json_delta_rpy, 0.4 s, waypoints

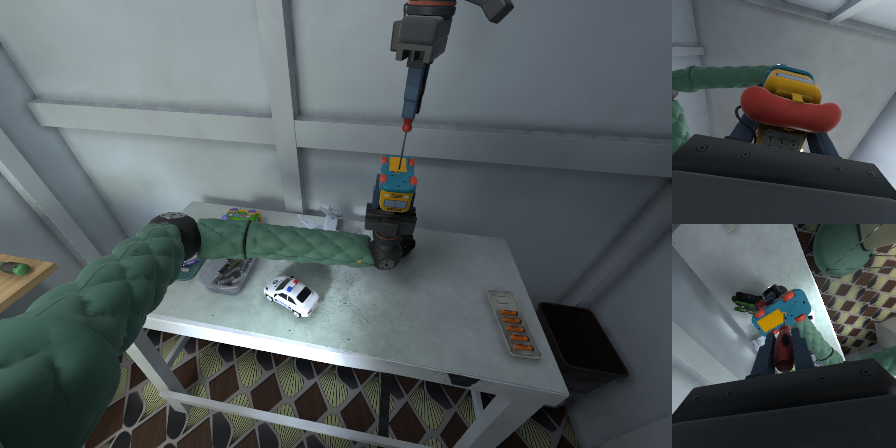R 629 -33 551, 1 2 -100, -95 30 0, 22. L 651 -28 397, 0 0 100, 0 100 0, 57. Base. Head 9 39. Camera 149 13 688, 76 13 -64, 16 -99 0

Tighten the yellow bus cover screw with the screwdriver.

{"right": {"position": {"x": 1.9, "y": 1.2, "z": 0.0}, "rotation": {"roll": -1.0, "pitch": -0.9, "yaw": 53.9}, "grip": 0.00}, "left": {"position": {"x": 0.1, "y": 0.6, "z": 1.0}, "rotation": {"roll": 0.1, "pitch": 0.3, "yaw": -0.2}, "grip": 0.43}, "base": {"forward": 0.0, "left": -0.1, "turn_left": -0.1}, "head": {"pan": 0.4, "tilt": -0.6}}
